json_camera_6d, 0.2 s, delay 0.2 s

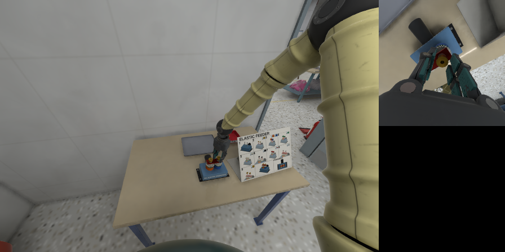R 186 193 793, 1 81 59, 76 38 -53, 34. Camera 786, 0 -81 -59
{"arm": {"position": [0.186, 0.193, 0.793], "rotation": [0.651, -0.448, 0.613, 0.759, 0.377, -0.531], "gripper": 0.034}}

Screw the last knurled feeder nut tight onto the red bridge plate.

{"arm": {"position": [0.186, 0.193, 0.793], "rotation": [-0.146, -0.582, 0.800, 0.989, -0.085, 0.119], "gripper": 0.034}}
